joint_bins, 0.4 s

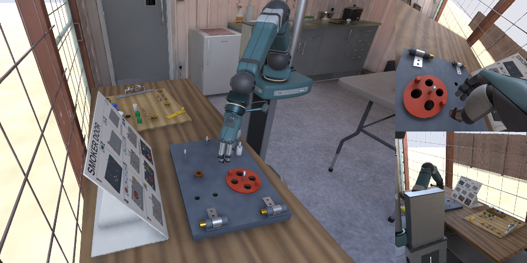R joints 47 42 83 18 0, 532 -491 101, 0 0 -100, 68 -74 0, 27, tips 15 26 125, 24 68 125, 6 68 125. Torso joints 631. Base. Camera 1078 -796 581, -80 29 -53, 33 94 1

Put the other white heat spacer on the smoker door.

154 109 155 119 128 74 128 128 128 128 128 128 128 128 128 128 128 128 128
